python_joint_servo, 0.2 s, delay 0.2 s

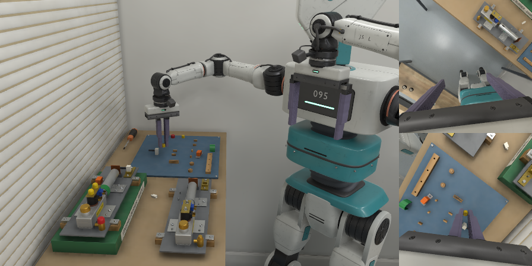R joints 73 95 -77 98 91 -86 -70, 344 -559 81, 1 -1 -100, 95 -30 1, 15. L joints 127 29 -83 113 130 -98 89, 291 78 324, 0 0 -100, 0 -100 0, 128. Torso joints 398. Base. Camera 1098 562 664, -60 -71 -37, -76 65 0
right.servo_j([1.278, 1.662, -1.347, 1.706, 1.582, -1.494, -1.216])
right.gripper.move(0.015)
left.servo_j([2.220, 0.500, -1.451, 1.972, 2.272, -1.718, 1.561])
left.gripper.move(0.128)
torso.move(0.398)
base.move(0.000, 0.000, 0.000)

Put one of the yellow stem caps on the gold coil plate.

right.servo_j([1.301, 1.417, -1.262, 1.811, 1.542, -1.619, -0.749])
right.gripper.move(0.000)
left.servo_j([2.220, 0.501, -1.450, 1.973, 2.272, -1.717, 1.561])
